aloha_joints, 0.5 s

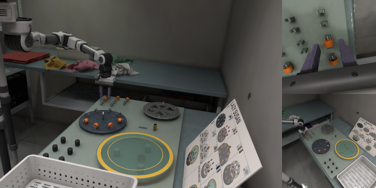R joints -53 86 102 116 99 81 62, 668 -41 51, 0 0 -100, -80 60 0, 37. Torso joints 640. Base. Camera 313 -1303 579, 40 84 -36, 91 -40 7
[-0.923, 1.497, 1.783, 2.028, 1.732, 1.409, 1.085, 0.34, 0.640, 0.000, 0.000, 0.000]

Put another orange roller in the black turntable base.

[-0.917, 1.473, 1.823, 2.011, 1.771, 1.382, 1.086, 0.00, 0.640, 0.000, 0.000, 0.000]
